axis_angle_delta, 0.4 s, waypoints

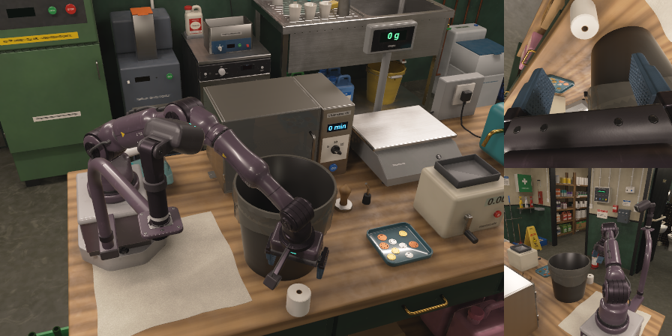R 347 -397 194, 17 25 -95, -79 61 2, 94. Camera 27 -1066 937, 25 78 -57, 95 -30 1

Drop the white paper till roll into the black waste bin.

position: 2.3 2.4 -12.9; rotation: 0.16 -0.30 0.94 8.4
